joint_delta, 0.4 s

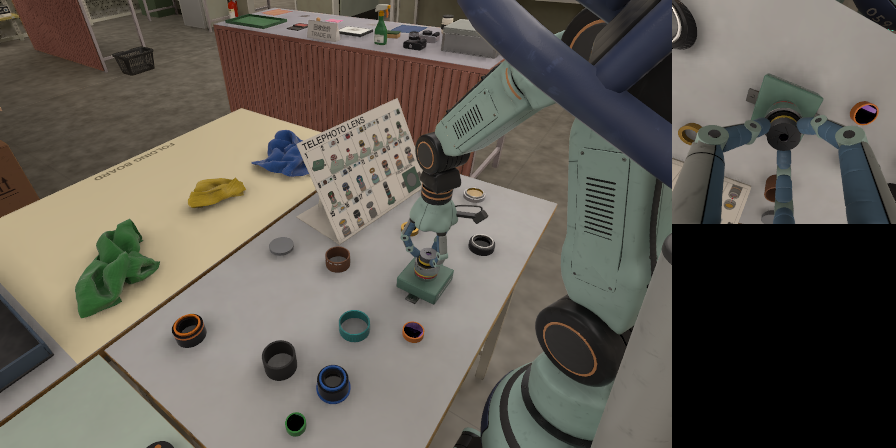R joints 25 0 131 5 42 -110, 289 -136 94, 0 0 -100, 14 99 0, 35, tips 0 -26 145, 22 12 145, -21 12 145. Torso joints 270. Base. Camera 38 500 701, 49 -62 -62, -80 -60 -4

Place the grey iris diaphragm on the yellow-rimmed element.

R506493495507511485508t500493501i507503501m493504501
